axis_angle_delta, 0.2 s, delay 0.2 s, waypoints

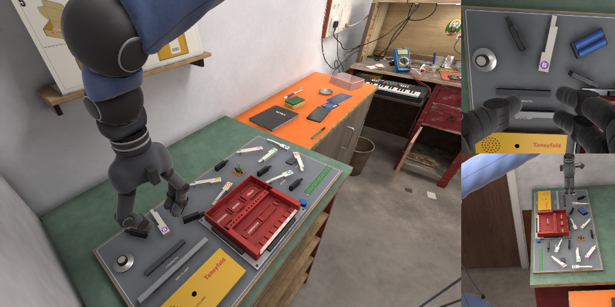R 881 40 129, -2 0 -100, -45 -89 1, 37, tips 0 -30 176, 15 29 178, -15 29 178. Camera 629 293 524, 25 -75 -60, -96 -29 -4

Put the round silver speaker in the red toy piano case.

position: 4.4 4.1 -2.3; rotation: 0.55 -0.61 -0.57 0.8; gripper: 2.7; thumb: 0.0 0.7 -0.2; index: 0.0 -0.5 -0.2; middle: 0.0 -0.6 -0.2
